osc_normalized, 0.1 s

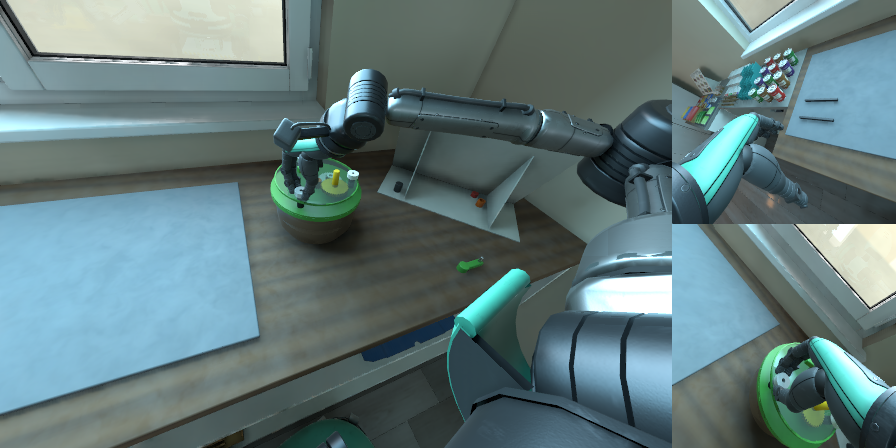R 499 -234 157, 3 2 -100, 99 12 3, 16, tips 14 31 124, 23 60 125, 7 64 125, -10 42 56, -22 42 51. L 389 428 212, 0 0 -100, -86 -51 0, 96, tips 15 12 123, 21 -106 124, 4 -106 125, -13 -107 122, -28 -104 102. Base. Head -35 35. Camera 160 -50 449, 54 -47 -70, -56 -82 12

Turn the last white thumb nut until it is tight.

[0.006, -0.002, 0.000, -0.002, -0.004, -0.320, 0.97, 0.000, 0.000, 0.000, 0.000, 0.000, 0.000, 0.000, 0.000, 0.000, 0.000, 0.000, 0.000, 0.000, 0.000, 0.000, 0.000, 0.000, 0.000, 0.000, 0.000, 0.000, -1.00, 0.000, 0.000, 0.000, 0.000, 0.000, 0.000, 0.000, 0.000, 0.000, 0.000, 0.000, 0.000, 0.000, 0.000, 0.000, 0.000, 0.000, 0.000, 0.000, 0.000]
